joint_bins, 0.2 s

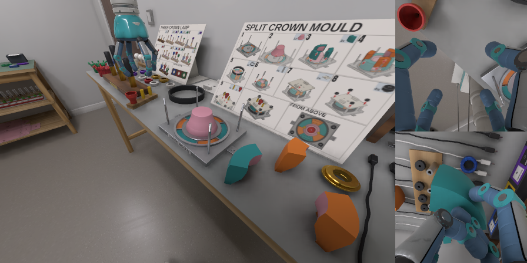R joints 72 139 -84 120 -69 78 -116, 192 -587 238, -1 -1 -100, 37 -93 1, 0, tips 0 22 82, 21 0 124, 0 -5 106, -21 0 123. L joints 97 51 -105 74 -67 70 2, 557 276 149, 0 -1 -100, 84 -54 0, 71, tips 0 42 123, 43 0 123, 0 -42 123, -43 0 123. Torso joints 495. Base. Head 11 38. Camera 161 17 251, 77 16 -62, 20 -98 0

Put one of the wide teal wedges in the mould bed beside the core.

131 112 145 143 130 134 135 0 128 128 128 128 128 128 128 128 128 128 128 128 127 129 128 124 129 129 124 145 128 128 128 128 128 128 128 128 128 128 128 128 128 128 128 128 128 128
